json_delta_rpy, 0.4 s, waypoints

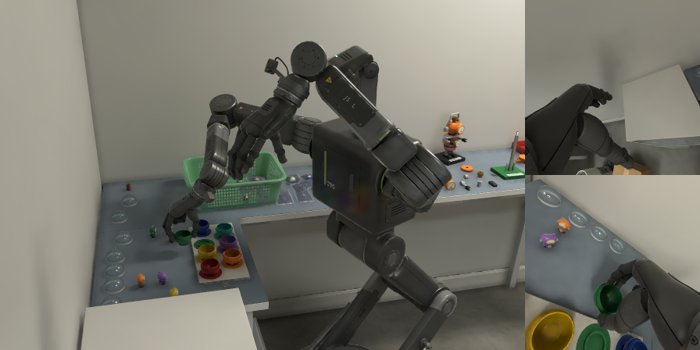R 433 -325 69, 1 0 -100, 90 -44 1, 50, tips 15 13 124, 24 78 125, 6 78 125, -10 40 63, -21 39 57. L 484 198 516, 0 0 -100, -100 0 0, 96, tips 15 12 123, 21 -106 124, 4 -106 125, -13 -107 122, -28 -104 102. Base. Camera 1013 1034 952, -49 -76 -42, -84 54 0

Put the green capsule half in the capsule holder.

{"right": {"position": {"x": -69.8, "y": 3.4, "z": -4.4}, "rotation": {"roll": -0.1, "pitch": 0.6, "yaw": 0.5}, "grip": 0.36, "thumb": {"thumb_x": 0.8, "thumb_y": 20.6, "thumb_z": -3.7}, "index": {"index_x": -1.1, "index_y": -11.0, "index_z": -0.8}, "middle": {"middle_x": -1.0, "middle_y": -12.1, "middle_z": -2.0}, "ring": {"ring_x": 0.1, "ring_y": 1.0, "ring_z": -4.9}, "little": {"little_x": 0.3, "little_y": 0.8, "little_z": -3.9}}, "left": {"position": {"x": -0.7, "y": -0.3, "z": 0.3}, "rotation": {"roll": 0.2, "pitch": 0.0, "yaw": 0.0}}, "base": {"forward": -0.1, "left": 0.3, "turn_left": 0.0}}
